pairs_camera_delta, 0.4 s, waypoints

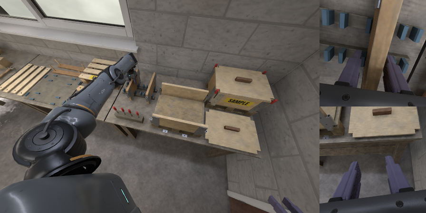R 470 374 417, 6 -25 96, 100 7 -5, 44. L -243 -219 969, 0 50 86, -97 -20 11, 39. Base. Head 50 60. Camera 865, 0 -50 -87

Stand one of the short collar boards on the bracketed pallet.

R: position x=+0 y=+0 z=+0 | L: position x=+1 y=+2 z=+6 rotation rx=+0.3 ry=+0.0 rz=+0.0 grip=-39 | head pan=-0.1 tilt=+0.0
